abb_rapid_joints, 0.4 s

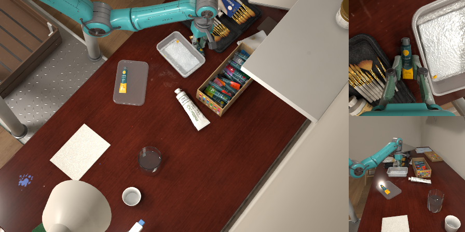R joints -39 31 81 -7 -114 64, 808 380 19, 2 -12 -99, -46 -88 9, 21. Camera 1281 -429 1692, -20 29 -93, 78 63 3
MoveAbsJ [-39.0,30.6,80.6,-6.7,-114.1,63.7], vmax, fine, tool0;
g_MoveTo 20.9;

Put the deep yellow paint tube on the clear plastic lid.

MoveAbsJ [-39.1,30.4,81.7,-6.6,-114.1,58.4], vmax, fine, tool0;
g_MoveTo 11.6;
